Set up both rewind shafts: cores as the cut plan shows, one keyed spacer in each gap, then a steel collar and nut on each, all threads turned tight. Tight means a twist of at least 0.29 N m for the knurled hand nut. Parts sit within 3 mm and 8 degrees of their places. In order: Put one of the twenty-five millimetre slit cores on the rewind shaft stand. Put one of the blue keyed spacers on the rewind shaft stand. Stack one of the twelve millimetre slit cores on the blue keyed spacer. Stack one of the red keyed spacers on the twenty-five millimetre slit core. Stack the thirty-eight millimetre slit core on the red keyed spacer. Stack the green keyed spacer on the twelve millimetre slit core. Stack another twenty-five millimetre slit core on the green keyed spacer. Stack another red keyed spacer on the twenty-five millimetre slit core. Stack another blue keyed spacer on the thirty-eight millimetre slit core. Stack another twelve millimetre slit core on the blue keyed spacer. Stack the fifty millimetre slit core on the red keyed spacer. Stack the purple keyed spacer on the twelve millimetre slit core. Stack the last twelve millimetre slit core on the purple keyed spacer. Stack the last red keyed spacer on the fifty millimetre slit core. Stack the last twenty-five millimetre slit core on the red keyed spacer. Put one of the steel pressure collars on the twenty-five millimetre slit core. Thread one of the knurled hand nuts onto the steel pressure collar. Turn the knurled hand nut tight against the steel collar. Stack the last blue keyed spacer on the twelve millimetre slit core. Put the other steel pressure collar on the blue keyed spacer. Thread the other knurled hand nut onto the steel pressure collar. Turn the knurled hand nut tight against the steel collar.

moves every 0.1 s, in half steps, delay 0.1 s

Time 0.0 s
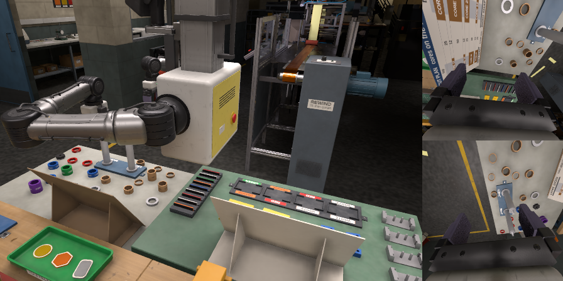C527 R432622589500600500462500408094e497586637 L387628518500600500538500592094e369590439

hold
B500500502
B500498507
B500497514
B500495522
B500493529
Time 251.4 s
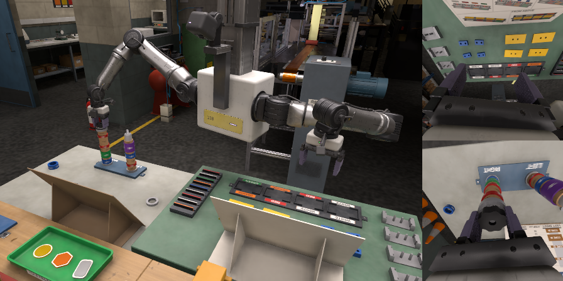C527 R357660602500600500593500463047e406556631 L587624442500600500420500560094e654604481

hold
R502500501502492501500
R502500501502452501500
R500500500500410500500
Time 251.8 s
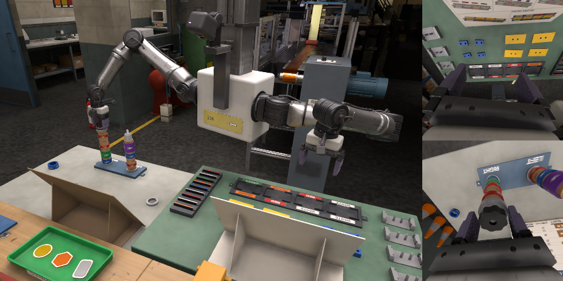C527 R357660602500600500593500462057e406555630 L587624442500600500420500560094e654604481

R500500500500386500500
R499500502500380500500
R500500500500380500500
R500502500500382500500
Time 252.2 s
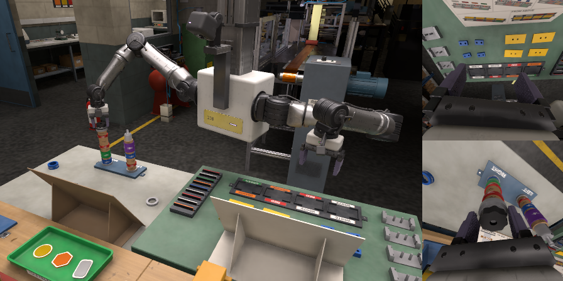C527 R356660602500600500592500540057e407561638 L587624442500600500420500560094e654604481

R500500500500382500500
R500500500500380500500
R500500500500380500500
R500502500500382500500
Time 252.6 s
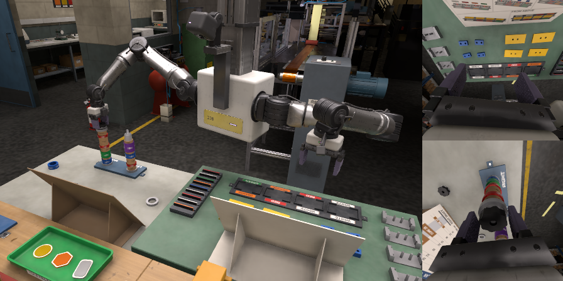C527 R356660602500600500531500595057e408567645 L587624442500600500420500560094e654604481

R500500500500382500500
R500500500499380502500
R500500500500380500500
R500502500500380500500
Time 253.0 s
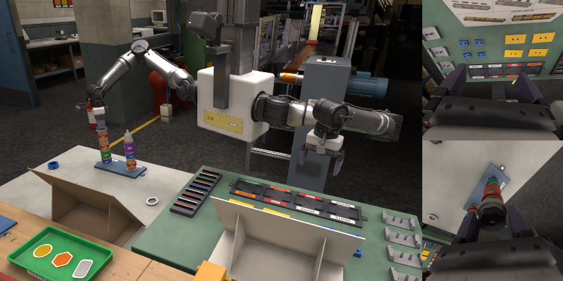C527 R357660602500600500449500586057e409571648 L587624442500600500420500560094e654604481

R500500500500380500500
R500500500500382500500
R500500500500382500500
R500500500500380500500
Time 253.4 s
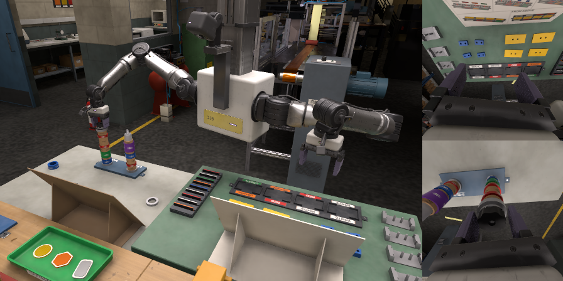C527 R357660602501600500402501520057e409575651 L587624442500600500420500560094e654604481

R500500500500380500500
R500500500500380500500
R500500500500380500500
R500500500500380500500
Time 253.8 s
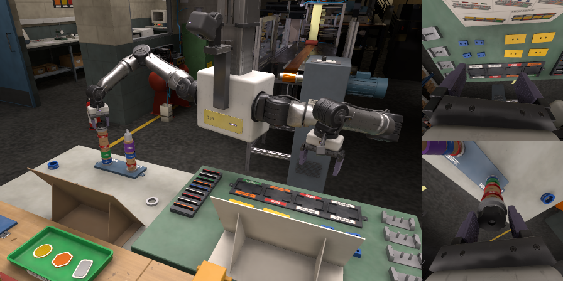C527 R356660602500600500420500439057e410577652 L587624442500600500420500560094e654604481

R500500500500380500500
R500500500500382500500
R500500500500382500500
R500500500500388500477
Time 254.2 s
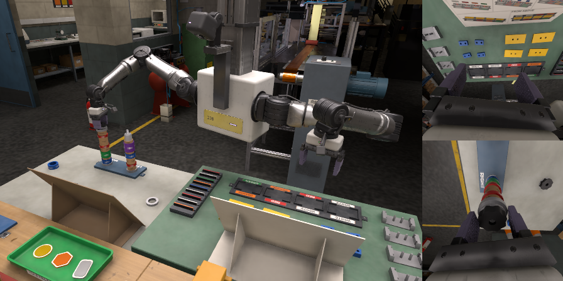C527 R357660602500600500492500400057e410579654 L587624442500600500420500560094e654604481

R500500500500426500500
hold
R500500500500496500500
hold
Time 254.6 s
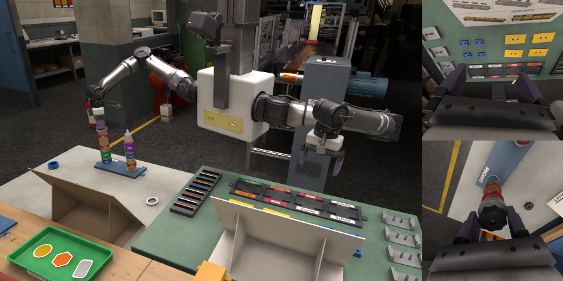C527 R356660602500600500535500406049e410580654 L587624442500600500420500560094e654604481

hold
hold
hold
R500500500500546500500e500500500
R500500500500594500500
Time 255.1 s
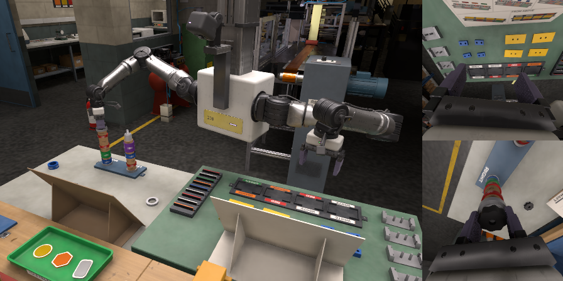C527 R357660602500600500533500406047e410580654 L587624442500600500420500560094e654604481

R500500500500618500500
R500500500500620500500
R500500500500620500500
R500500500500618500500e500494497
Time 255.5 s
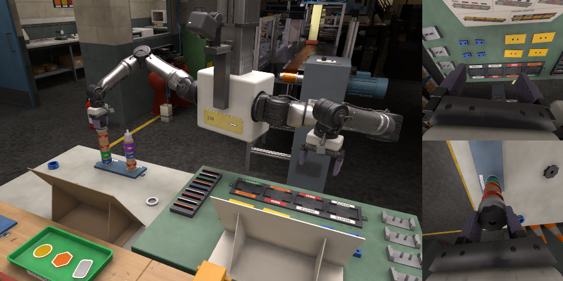C527 R357660603500600500453500412047e410579653 L587624442500600500420500560094e654604481

R500500500500620500500
R500500497500620500500
R500500497500620500500
R500500497500620500500
